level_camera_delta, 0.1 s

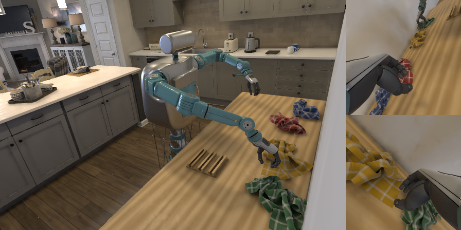R 374 694 839, 0 100 0, 83 0 -55, 31, tips 15 23 124, 21 69 125, 4 70 125. L 509 589 1469, 7 98 -18, -34 19 92, 28, tips 15 -25 124, 21 -68 125, 4 -68 125. Base. Camera 1616, -5 43 90, 99 11 0

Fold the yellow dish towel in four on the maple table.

R502511499500500500501t500500500i500501501m500500501 L500500500500500500499t500500500i500500500m500500500
